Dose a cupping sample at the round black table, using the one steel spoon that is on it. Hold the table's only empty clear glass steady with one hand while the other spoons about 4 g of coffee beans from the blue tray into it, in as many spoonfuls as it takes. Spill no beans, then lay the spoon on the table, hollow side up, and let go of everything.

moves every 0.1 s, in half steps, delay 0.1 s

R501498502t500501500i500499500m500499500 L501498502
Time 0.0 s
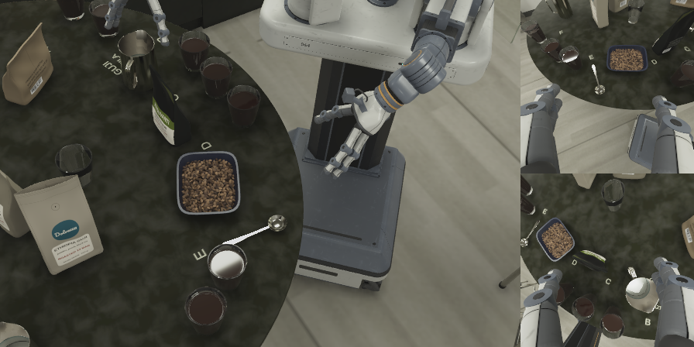C553 R442754534490591460414513549126t500425646i512574647m488574647e470710567 L545763462434573485490511599126t500575645i512426647m488426647e596725494

R491502489501498502500t500505500i500495500m500495500
R473508470501494502500
R453516448503490503500t500504500i500496500m500496500
R440524433502488506500t500504500i500497500m500497500
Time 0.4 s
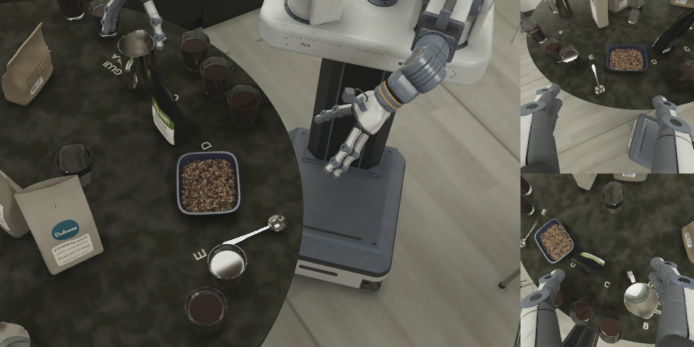C553 R439756530491591460412512547122t500430646i512569647m488569647e467710564 L545763462434573485490511599126t500575645i512426647m488426647e596725494

R434532419502488506500t500507502i500495501m500495501
R436538413502486506500t500502500i500499500m500499500 L503498500
R441542412502486506500t500507501i500494501m500494501
R445546411504486507500t500517502i500486502m500486502
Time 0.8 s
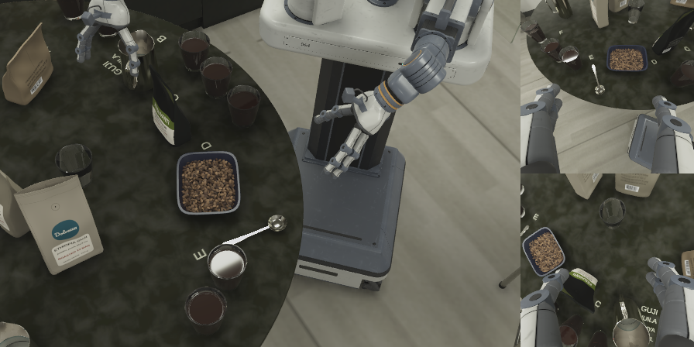C553 R424764512492592461407507537112t500436647i512565647m488565647e451716546 L545763462434573485490511599126t500575645i512426647m488426647e596725494

R449552412504488507500t500502500i500498500m500498500
R454558411504488507500t500492498i500506498m500506498
R460562416502488506500i500509498m500509498
R467566418502488506500
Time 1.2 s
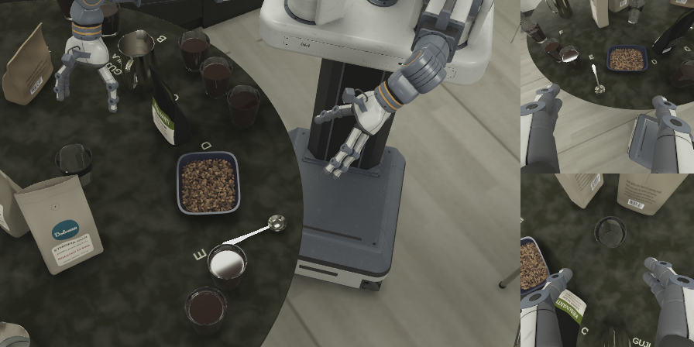C553 R416774496491593463405503530108t500437647i512563647m488563647e443722534 L545763462434573485490511599126t500575645i512426647m488426647e596725494

R474564431501492504500
R483558447501494504500
R490540469
hold
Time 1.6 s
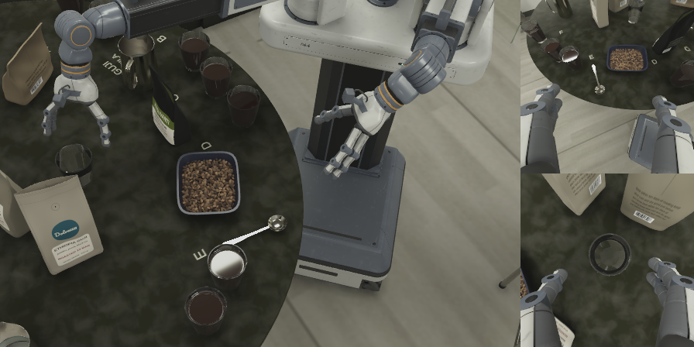C553 R410787483491593464403500524116t500433645i512566647m488566647e437733520 L545763462434573485490511599126t500575645i512426647m488426647e596725494

hold
hold
hold
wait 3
R503494503
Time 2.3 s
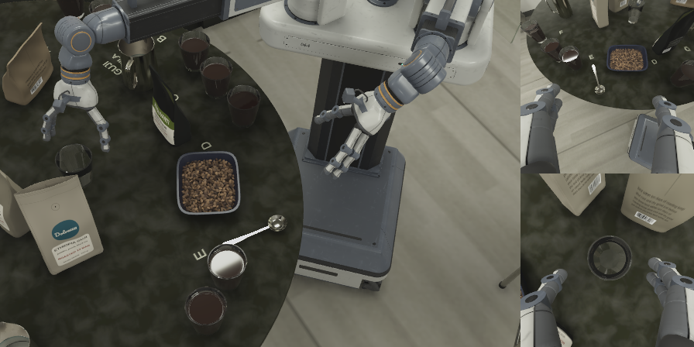C553 R410788482491593464403500525116t500433645i512566647m488566647e437735519 L545763462434573485490511599126t500575645i512426647m488426647e596725494

hold
R503494503
hold
hold
R495510494t500505500i500497500m500497500
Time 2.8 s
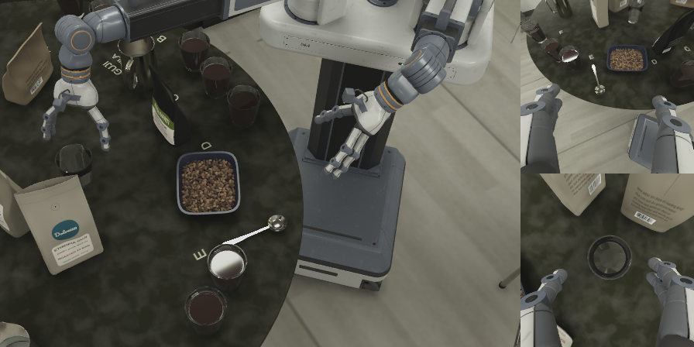C553 R410788482490593464403500525116t500433645i512566647m488566647e437734519 L545763462434573485490511599126t500575645i512426647m488426647e596725494

R490524488t500507500i500495500m500495500
R488538482
R492544481i500496500m500496500
R496544483i500497500m500497500
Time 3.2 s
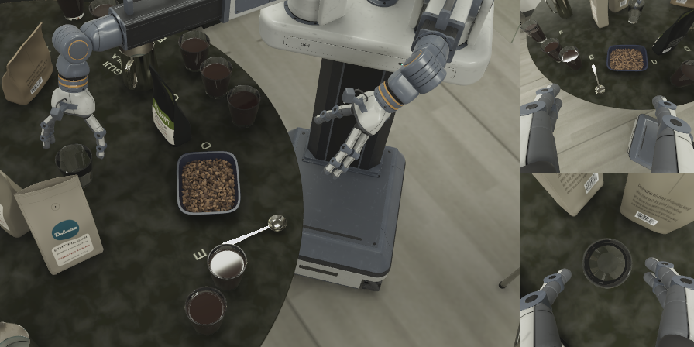C553 R408794480491593464403500525104t500439646i512561647m488561647e435738517 L545763462434573485490511599126t500575645i512426647m488426647e596725494

R499538486t500501500
R500528490i500497500m500497500
R499520493t500511501i500490501m500490501
R502510496t500503500i500497500m500497500
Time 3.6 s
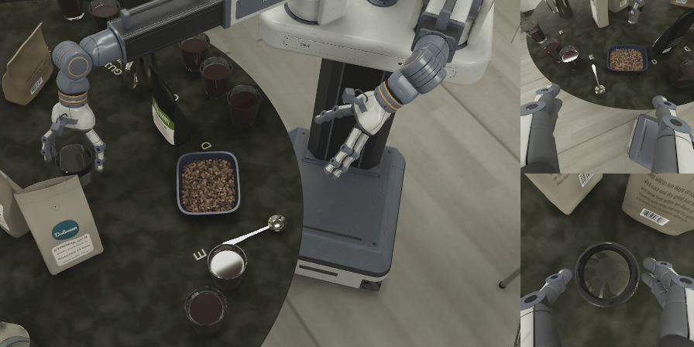C553 R407801477491593464403500525100t500441646i512558647m488558647e434745514 L545763462434573485490511599126t500575645i512426647m488426647e596725494

R502502499t500498500i500502500m500502500
hold
hold
hold
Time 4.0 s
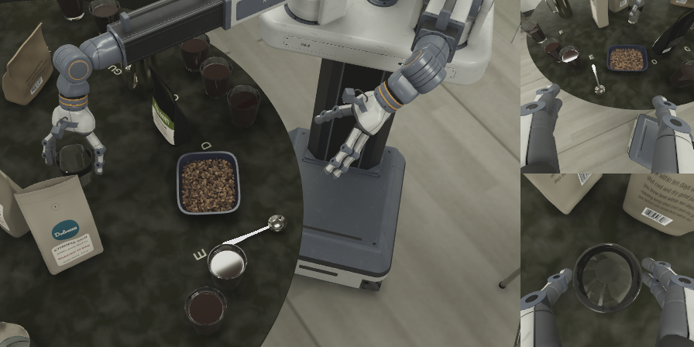C553 R407803476491593464403500525099t500441646i512557647m488557647e434747514 L545763462434573485490511599126t500575645i512426647m488426647e596725494

Rt500509500i500492500m500492500
Rt500513500i500489500m500489500
Ri500489500m500489500
Ri500489500m500489500
Rt500503500i500496500m500496500
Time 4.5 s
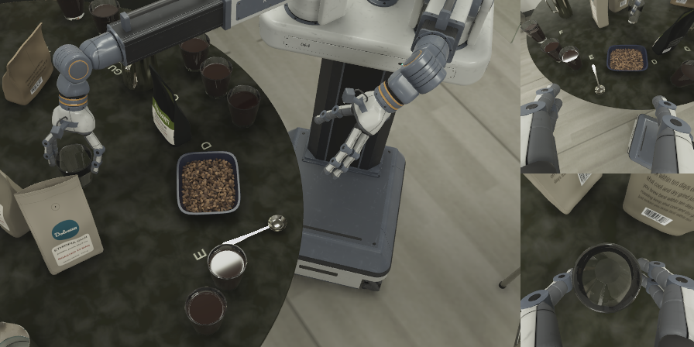C553 R407802476491593464403500525077t500453646i512547647m488547647e434747514 L545763462434573485490511599126t500575645i512426647m488426647e596725494

Rt500504500i500496500m500496500
Rt500506500i500496500m500496500
Ri500492499m500492499
Rt500516498i500483498m500483498
Rt500526495i500477496m500477496
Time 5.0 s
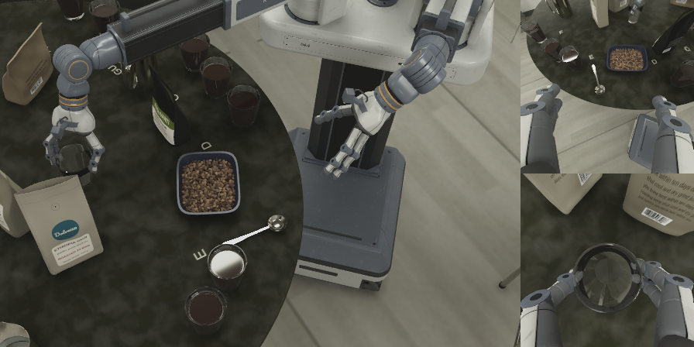C553 R407803476490593464403500525070t500455646i512542647m488542647e434747514 L545763462434573485490511599126t500575645i512426647m488426647e596725494

hold
Rt500529494i500475495m500474495
Rt500526495i500476496m500476496
Rt500524496i500478496m500477496
Rt500522497i500479497m500479497
Rt500520497i500480497m500480497
R501488502i500481497
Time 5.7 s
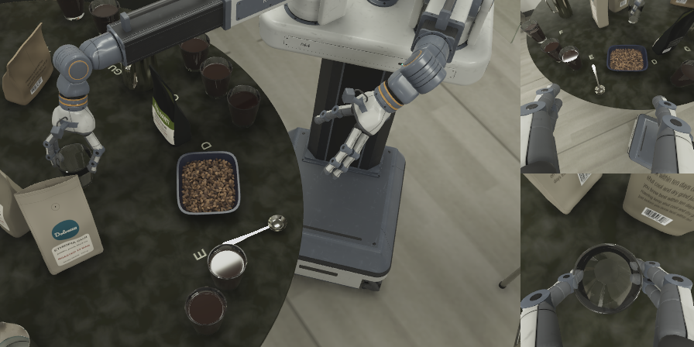C553 R407803476491593464403500525067t500456645i512541647m488541647e434747514 L545763462434573485490511599126t500575645i512426647m488426647e596725494

R506478501
R523464499500498500500
R546454496500494500500
R573450485499488498500
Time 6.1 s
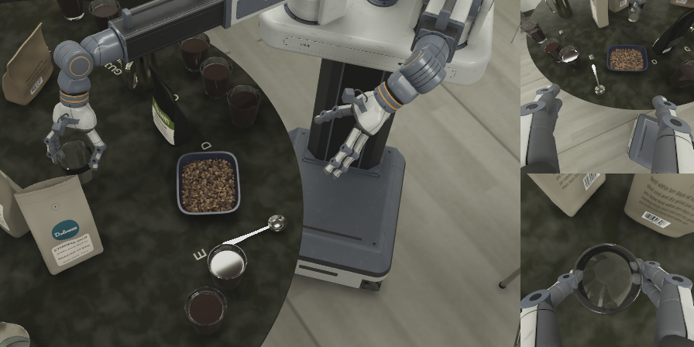C553 R410799476491593464403500524068t500456645i512541647m488541647e435744514 L545763462434573485490511599126t500575645i512426647m488426647e596725494

R592452474499480498500
R607462467499472498500
R608468468499468498500
R611474471499466498500
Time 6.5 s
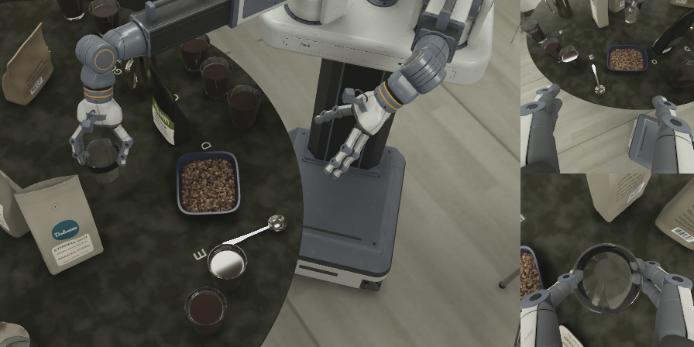C553 R428791471497592462400500509068t500456645i512541647m488541647e447737511 L545763462434573485490511599126t500575645i512426647m488426647e596725494

R611476474496464498500
R612478476496464498500
R613482480496464498500
R614484485497462500500
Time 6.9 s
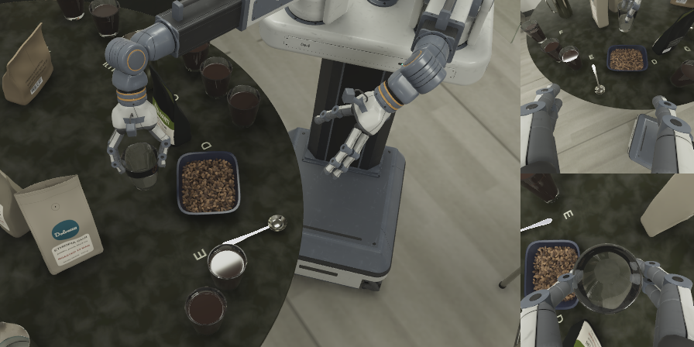C553 R450787465507592461401501485068t500456645i512541647m488541647e462734508 L545763462434573485490511599126t500575645i512426647m488426647e596725494

R615486489497462500500
R615486492497460497500
R616490496497460497500
R615494502496460498500
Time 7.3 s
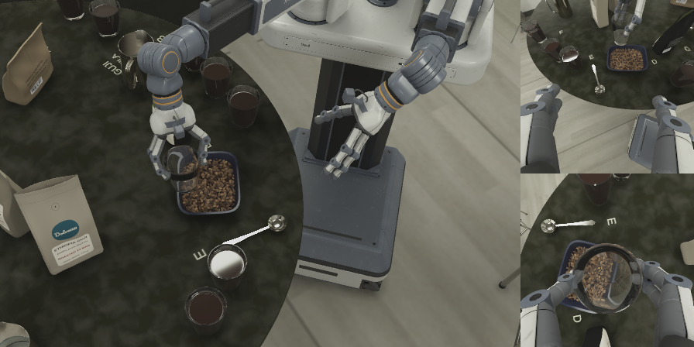C553 R476785463519591463410501456068t500456645i512541647m488541647e479733506 L545763462434573485490511599126t500575645i512426647m488426647e596725494

R614498507497460500500
R613502511497460500500
R612510517500460500500
R607524526501460502500
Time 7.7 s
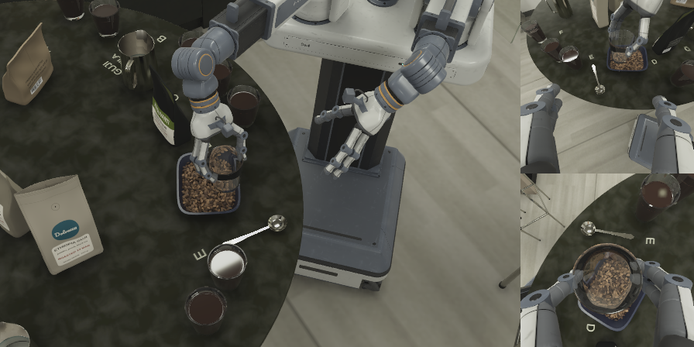C553 R496785464528590467423500436068t500456645i512541647m488541647e491734506 L545763462434573485490511599126t500575645i512426647m488426647e596725494

R598536531504462505500
R583548533505468506500
R568554527505476506500
R547546516504488505500
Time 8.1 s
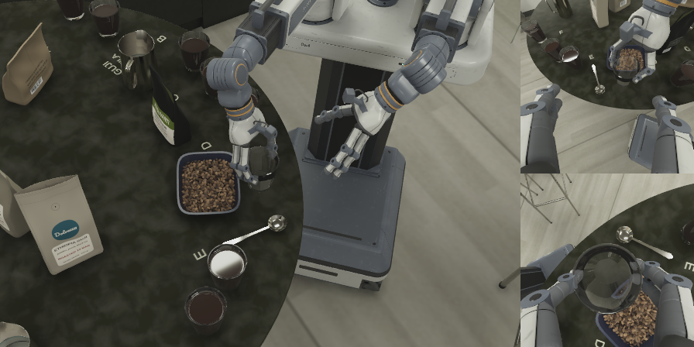C553 R515794470531592477441499419068t500456645i512541647m488541647e505739507 L545763462434573485490511599126t500575645i512426647m488426647e596725494

R531534506
R516520500
R506512501
R498504501
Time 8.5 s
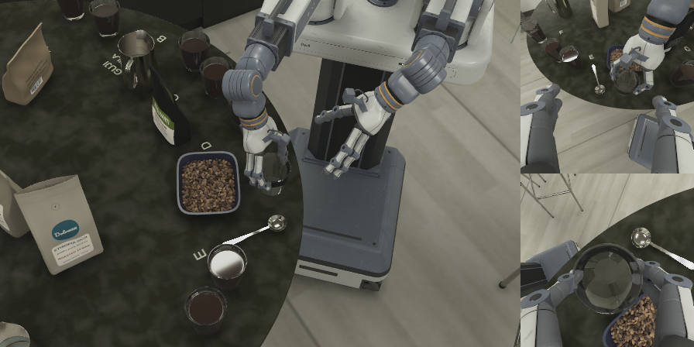C553 R520801471530593479444500417068t500456645i512541647m488541647e511745508 L545763462434573485490511599126t500575645i512426647m488426647e596725494

R500500503
hold
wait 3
R500500503
R500506503
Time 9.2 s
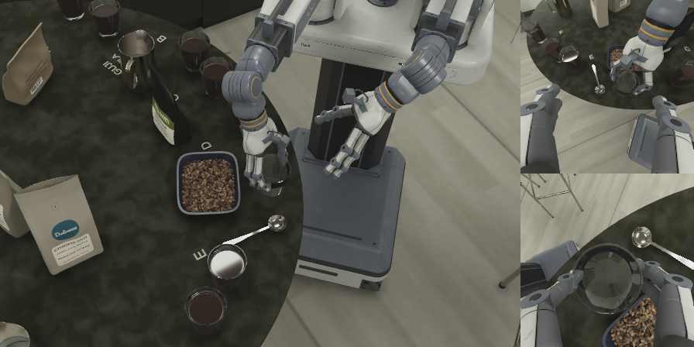C553 R520802471531593479444500417068t500456645i512541647m488541647e511746508 L545763462434573485490511599126t500575645i512426647m488426647e596725494

R501510502
R501508502
R501496502
hold
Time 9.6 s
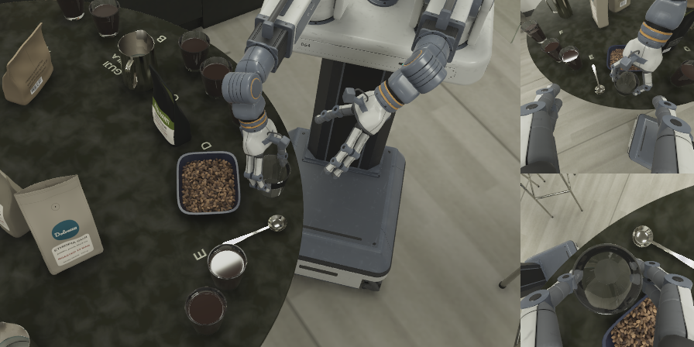C553 R520803471530593478444499417067t500456645i512540646m488541646e511747508 L545763462434573485490511599126t500575645i512426647m488426647e596725494

R500496500
hold
hold
hold
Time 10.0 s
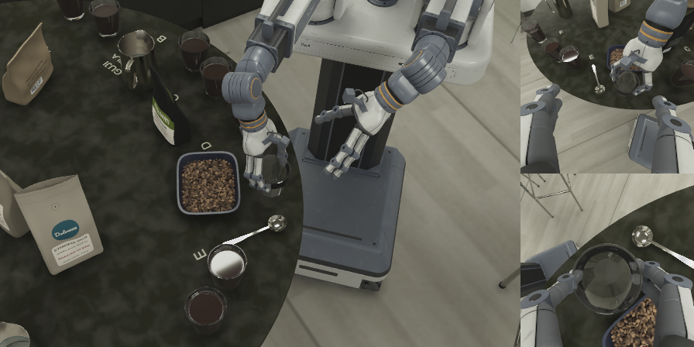C553 R520803471531593479444500417068t500456645i512540646m488541646e511747508 L545763462434573485490511599126t500575645i512426647m488426647e596725494

R501500502
R501502502t500520498m500482498
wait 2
Rt500510499i500491499m500491499
R500500500t500501500i500500501m500499500
R498494501t500499500i500501500m500501500
R495484504t500498500i500503500m500503500
R492474506t500497500i500504500m500504500
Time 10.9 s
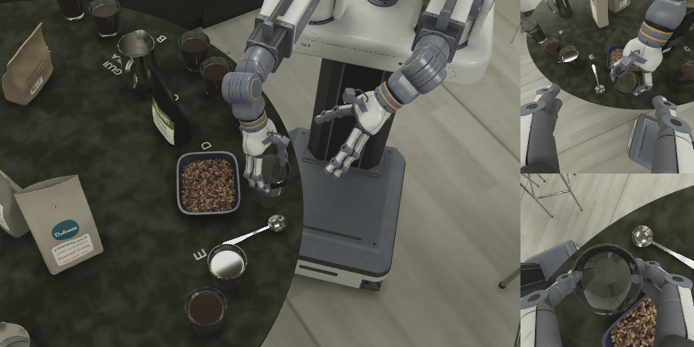C553 R520803471530593479444500417072t500453645i512542647m488542647e511746508 L545763462434573485490511599126t500575645i512426647m488426647e596725494

R492464509t500493500i500509500m500509500
R490450510t500484500i500519499m500517500
R486438511t500476498i500522499m500520500
R485428513t500486500i500515500
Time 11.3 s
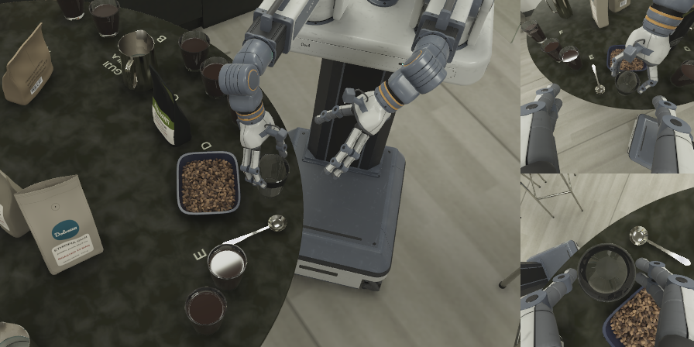C553 R518796473530593479444500417089t500445645i512551647m488551647e510742509 L545763462434573485490511599126t500575645i512426647m488426647e596725494

R486422511t500494500
R488416510i500501500
R489418509t500501501
R491428508t500502500
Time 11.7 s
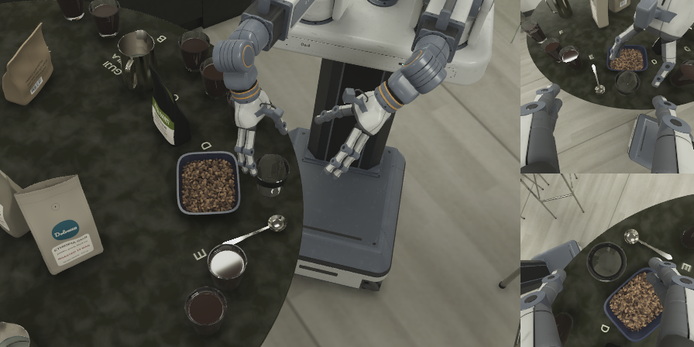C553 R515781475530593479444499417118t500431645i512566647m488566647e507730510 L545763462434573485490511599126t500575645i512426647m488426647e596725494

R492444506
R495468504
R500488503
hold
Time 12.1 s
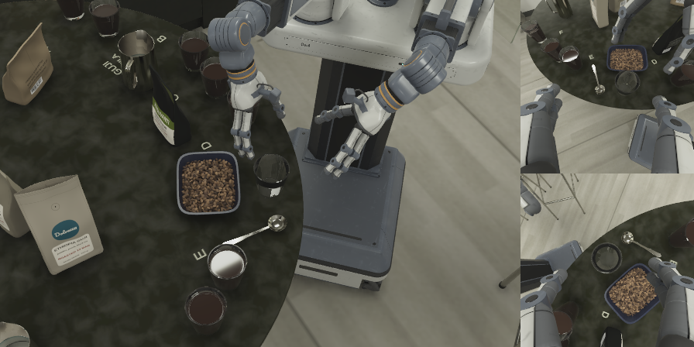C553 R513770476530593479444500417115t500433645i512566647m488566647e505721511 L545763462434573485490511599126t500575645i512426647m488426647e596725494

hold
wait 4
R499502496504508499500t500508500i500492500m500492500 L498500504t500495500i500505500m500505500
R497504490509518498500t500512500i500488500m500488500 L497504505501500502500
R495506484512528496500i500488500m500488500 L494510505t500495500i500505500m500505500
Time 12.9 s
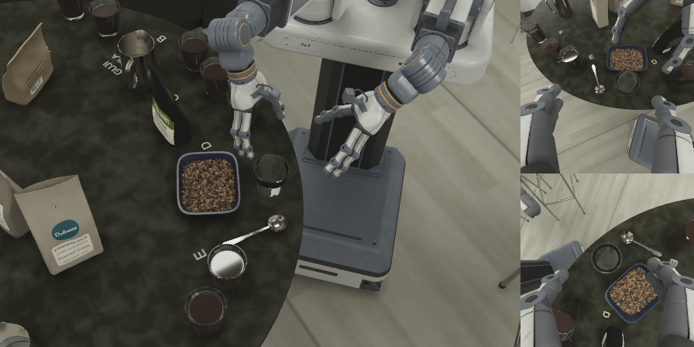C553 R513771475530593480439502421102t500440645i512559647m488559647e505721509 L545763462434573485490510599124t500571646i512430647m488430647e596725494

R495506481515532496500t500507500i500488500m500489500 L492512506503500503500t500496500i500504500m500504500
R494506479516536497500t500505500i500488500m500488500 L491512508t500497501i500503501m500503501
R494506479516538497500t500505500i500488500m500488500 L492512509503502503500t500488503i500510502m500510502
R495508478516540497500t500506500i500488500m500488500 L492512509503502503500t500498501i500502501m500502501
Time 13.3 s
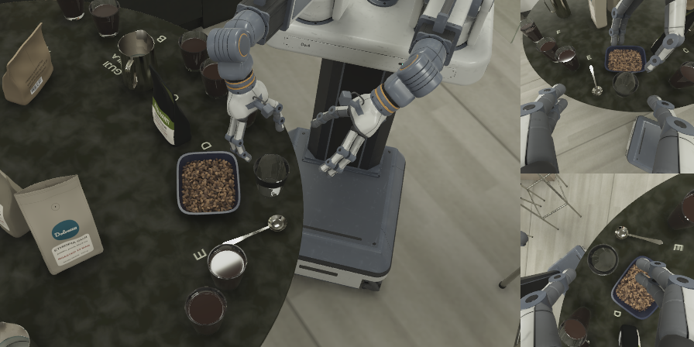C553 R512772471528594483425511435083t500447645i512547647m488547647e505722505 L543766463433573486489509599116t500567646i512434647m488434647e595727494

R495508478516540497500t500508500i500488500m500488500 L492512509503500503500t500490502i500509501m500509501
R495508478516538500500t500509500i500488500m500488500 L490512510503500503500t500502499i500499499m500499499
R495508478516538500500t500509500i500488500m500488500 L490514510503500503500t500494500i500505500m500505500
R495510478514540499500t500509500i500488500m500488500 L492514509503500503500t500507497i500493498m500493498
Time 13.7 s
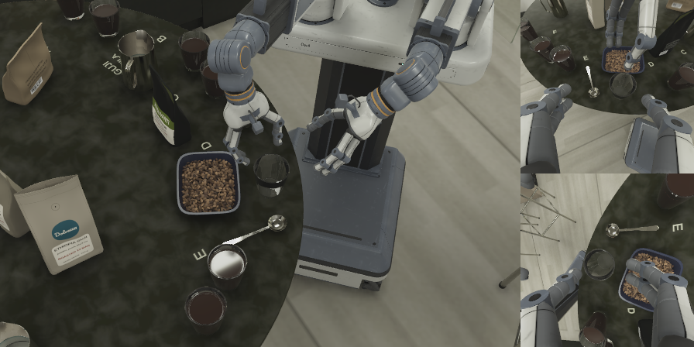C553 R511775466525596486410517459060t500456645i512533647m488533647e505722499 L541769465431571488490507599104t500561648i512440648m488440648e594730495

R495510478513540500500t500512500i500488500m500488500 L492514509
R497510477513540500500t500512500i500495500m500495500 L492512509503500503500
R497508477514538501500t500512500i500495500m500495500 L492512509
R497508477514540501500t500512500 L494514508503500503500i500499500m500499500
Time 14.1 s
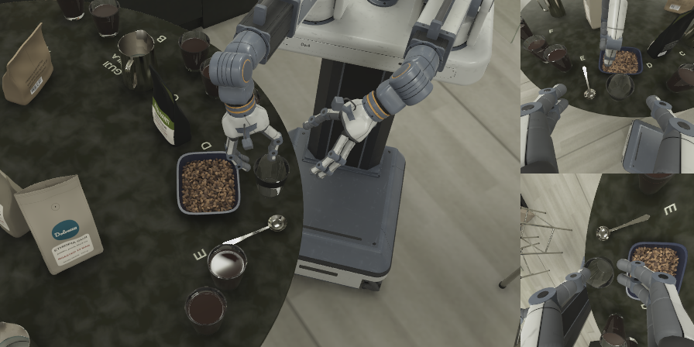C553 R510777462522597489403521488036t500469646i512522647m488522647e505724492 L539772466430570489490505599114t500566645i512435647m488435647e593733496

R497510477513540503500t500503499i500495499m500495499 L492514509t500501500
R497512477511540501500t500510497i500489497m500489497 L492512509503500503500
R497512477511540501500t500502500i500499500m500498500 L492512509
R497512477513540503500t500510497i500495498m500495498 L492514509
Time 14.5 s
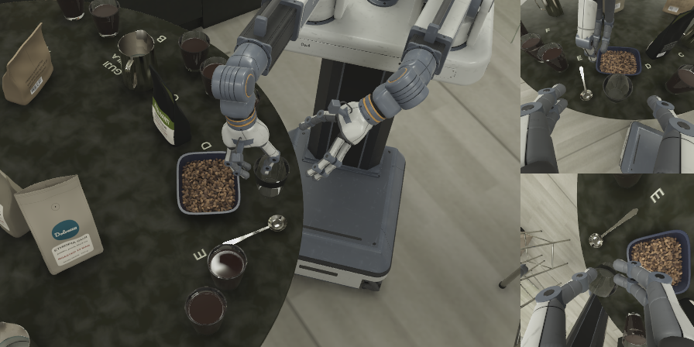C553 R509780457519598492403520516018t500479644i512514645m488514645e506725486 L538775468428569490490503599116t500567645i512434647m488434647e593736496

R497512477511540504500t500500501i500505501m500505501 L492514509501500502500
R498514476511540504500t500499501 L493514511503500503500
R498516476509540505500 L495514509
R498518476509540505500 L495514509
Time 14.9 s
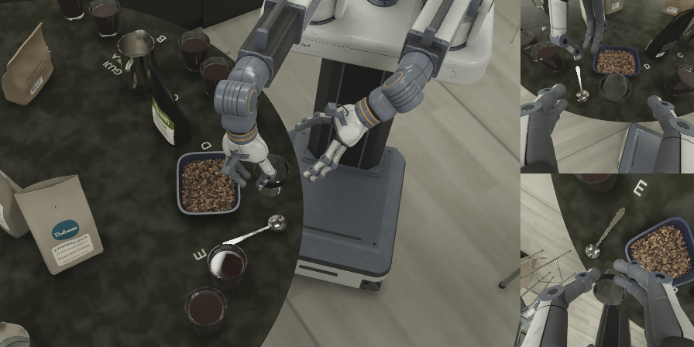C553 R508783452514599496411515544019t500481645i512517646m488517646e507727479 L536779469427568491490502599117t500567645i512434647m488434647e592739497

R498518476508540504500 L494512508501500502500
R498520476508542504500 L492512509
R500526474509542505500 L494514508501500502500
R498532473508540506500 L494516508
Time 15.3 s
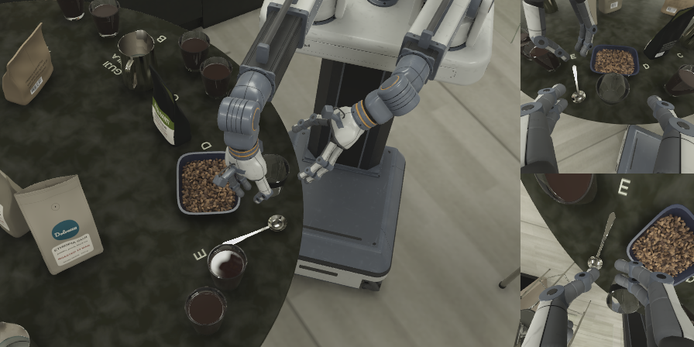C553 R507787446511599499427509568021t500480645i512519646m488518646e508730472 L534782471427568492490501599117t500567645i512434647m488434647e591742498

R500540472508540506500 L494514508
R500556474505538506500 L494514508500500503500
R499570477505536506500 L494512508
R500566484504524505500 L495510507
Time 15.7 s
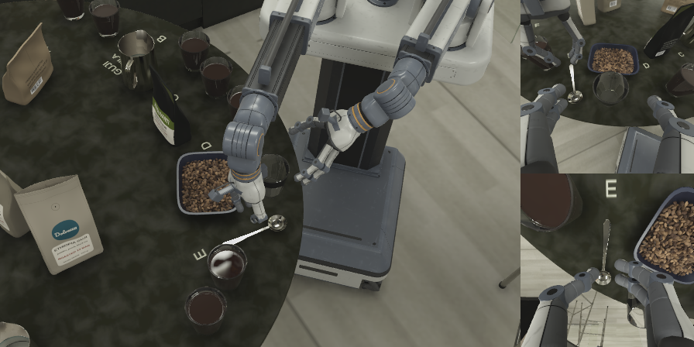C553 R507799440506600502451501587021t500480645i512519646m488519646e510740464 L533786472426567492490500599117t500567645i512434647m488434647e590745499

R501550492503514503500 L495508504
R502526499
hold
R501498502
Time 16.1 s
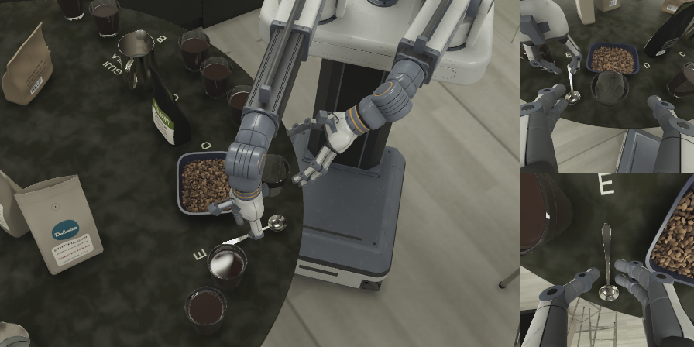C553 R507807439505600503456500590021t500480645i512519646m488519646e510746462 L532787472426567492490500599117t500567645i512434647m488434647e590746500

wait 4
R500494503 L501496504
hold
hold
L501496502
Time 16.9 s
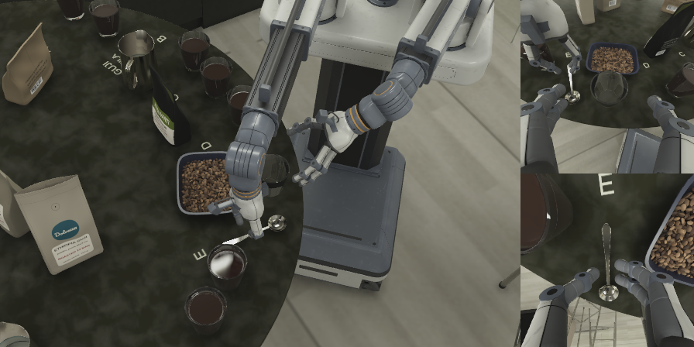C553 R507806439505600503456500590021t500480645i512519646m488519646e510746462 L532787473426567492490500599117t500567645i512434647m488434647e590746500

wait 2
R500500500
R500504500
R497508500
R497510500500502500500
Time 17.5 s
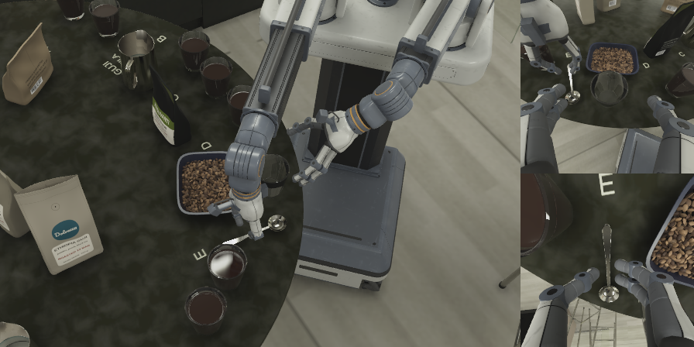C553 R506808439505600503456500590021t500480645i512519646m488519646e510747462 L532786473426567492490500599117t500567645i512434647m488434647e590746500

R497510500
R497508500
R497508500
R497508500
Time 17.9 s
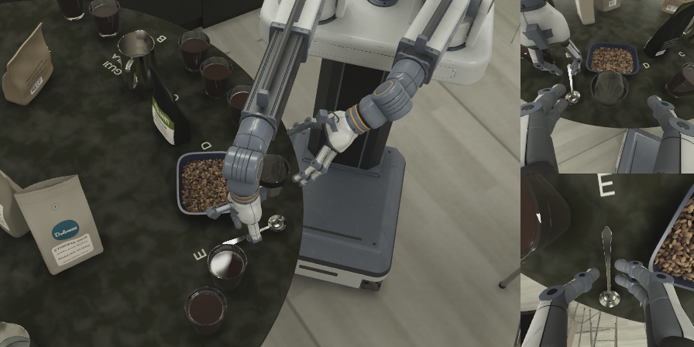C553 R506810438505600503457500590021t500480645i512519646m488519646e509749461 L532786473426567492490500599117t500567645i512434647m488434647e590746500

R498510501
R498510501500502500500
R500510500
R500508500
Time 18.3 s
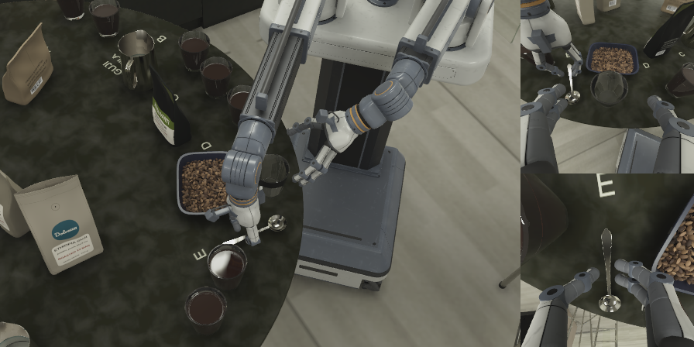C553 R505812438505600503457500590021t500480645i512519646m488519646e509751461 L532786473426567492490500599117t500567645i512434647m488434647e590746500

R501508502
R501510502
R501510502
R501510502
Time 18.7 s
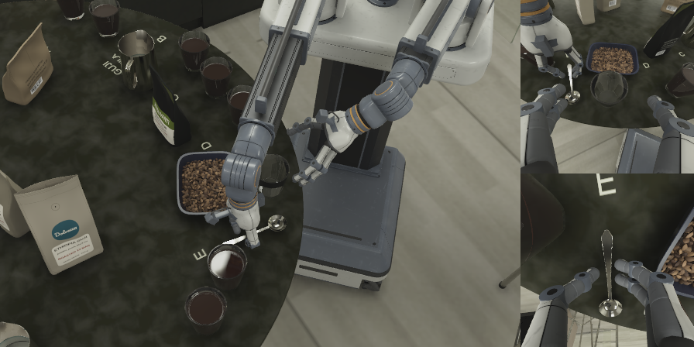C553 R505815438505600503458500591021t500480645i512519646m488519646e509753461 L532786473426567492490500599117t500567645i512434647m488434647e590746500

R501510502
R500510503
R501496502
Ri500501501
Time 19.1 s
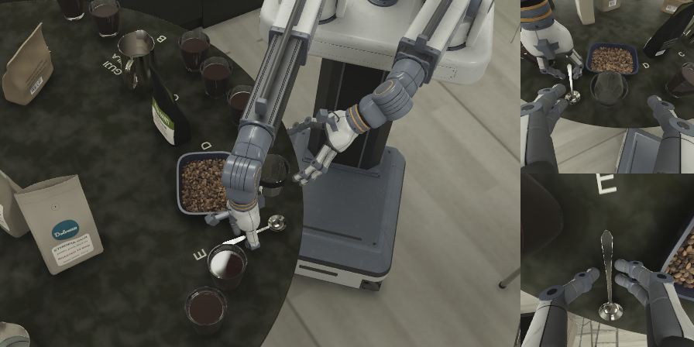C553 R505816438505600503457500591021t500480645i512518646m488519646e509754461 L532786473426567492490500599117t500567645i512434647m488434647e590746500

hold
hold
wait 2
R500496503t500504500i500495500m500496500 L493510501t500494500i500505500m500505500
R500494503 L482524500
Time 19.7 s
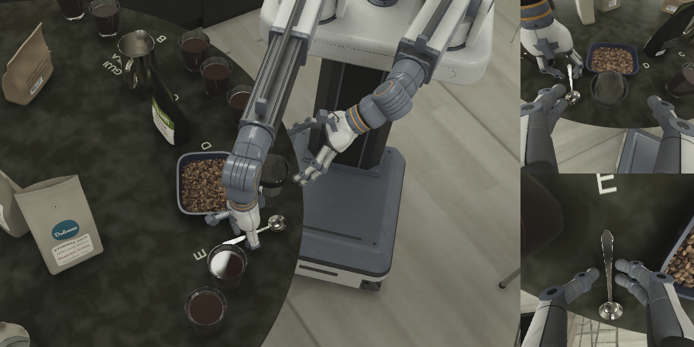C553 R505816438505600503457500591022t500480645i512519646m488519646e509754461 L532786473426567492490500599117t500567645i512434647m488434647e590746500

R500494503t500504500i500495500m500496500 L473540499i500505500m500505500
Rt500504500i500495500m500496500 L467544498t500498501i500502501m500502501
Rt500504500i500495500m500496500 L467546498t500488502i500509502m500509502
Rt500504500i500495500m500496500 L467544498t500500501i500502500m500502500
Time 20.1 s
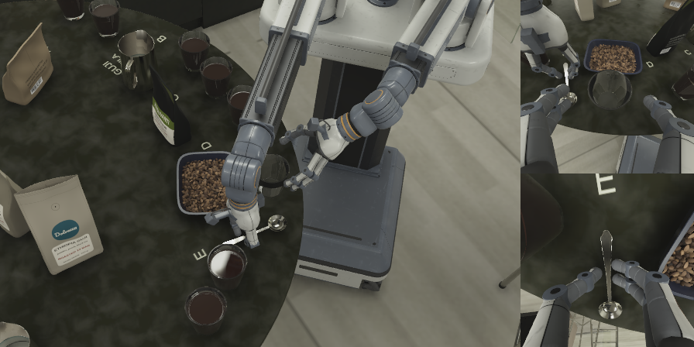C553 R505815438505600503457500591012t500485645i512514647m488514646e509754461 L527794472426567492490500599105t500562645i512439647m488439647e586752499

Rt500504500i500495500m500496500 L470536498t500491501i500509500m500509500
Rt500504500i500495500m500496500 L474530500t500505499i500497499m500497499
Rt500502500i500499500m500496500 L482520500i500496499m500496499
Rt500498500m500496500 L486514501
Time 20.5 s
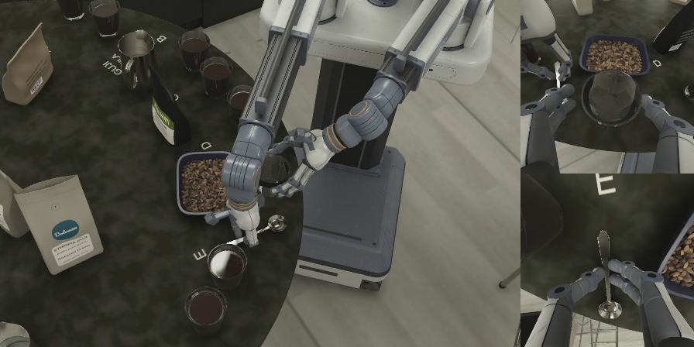C553 R505815438505600503457500591003t500489645i512509647m488510646e509754461 L521802471426567492490500599092t500555647i512446647m488446647e581758497

Rt500498500m500496500 L493504501
Rt500506498i500494498m500497498
L501498502
Rt500506498 L501498502
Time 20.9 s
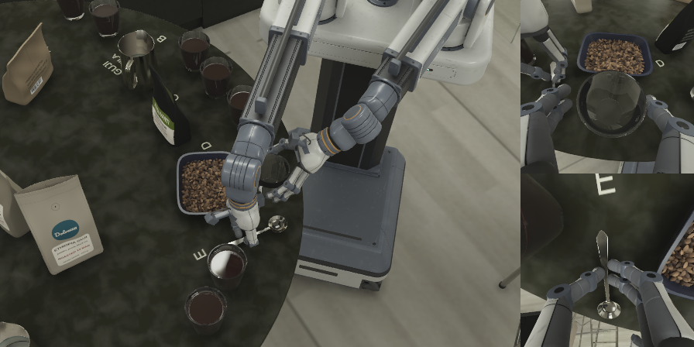C553 R505815438505600503457500591001t500489645i512508647m488506646e508753461 L519804471426567492490500599103t500560646i512441647m488441647e579760497

Rm500499500
Rt500504499i500497499
Rt500504498i500496498m500498499
R500498503t500505498i500495498m500497499 Lt500491499i500509500m500509500
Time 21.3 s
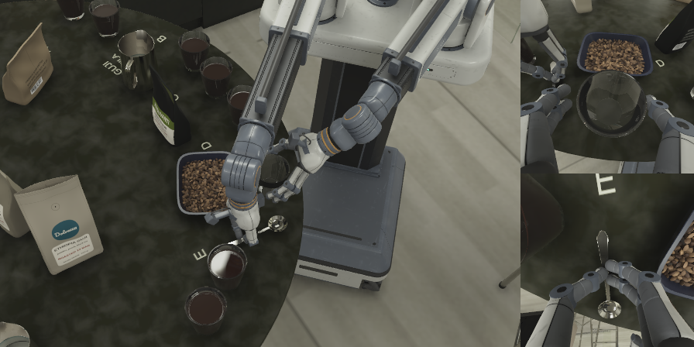C553 R505815438505600503457500591000t500492644i512505646m488505645e509753461 L519804471426567492490500599103t500561646i512441647m488441647e579760497

R500496503t500506497 Lt500488499i500512500m500512500
R501492502t500507496i500494497m500496498 Li500512500m500512500
R501488502t500508496i500493497m500495498 Lt500494500i500512500m500512500
R501484502 Lt500505501i500501500m500501500
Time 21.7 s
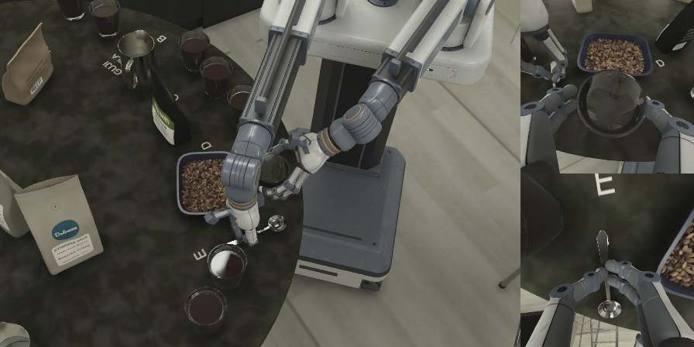C553 R505815438505600503458500591000t500493644i512505646m488505645e508753461 L519804471426567492490500599083t500551645i512451647m488451647e579760497

R501480502t500509496i500492497m500494497 Lt500496501i500505500m500505500
R501478502t500510495i500491496m500493497 Lt500479498i500517498m500517498
R501476502t500511495 Lt500468495i500525496m500525496
R501478502t500512494i500490495m500492496 Lt500501499i500502500m500501500
